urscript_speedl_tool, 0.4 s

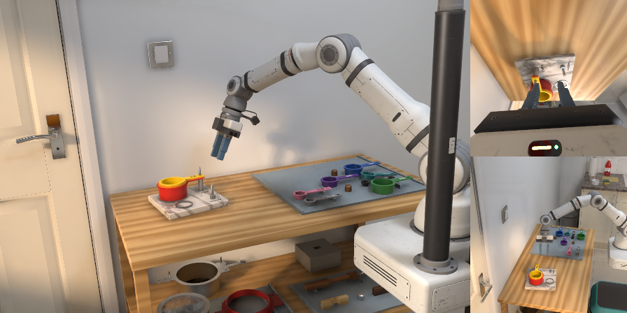R -81 424 1522, -38 91 -19, 46 0 -89, 36. Base. Camera 571, -2 27 96, 100 6 0

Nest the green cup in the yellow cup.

speedl(in_tool([0.175, 0.110, -0.100, 0.01, 0.01, 0.05]), a=5)
rq_move(171)
set_base([0.000, 0.000, 0.000])
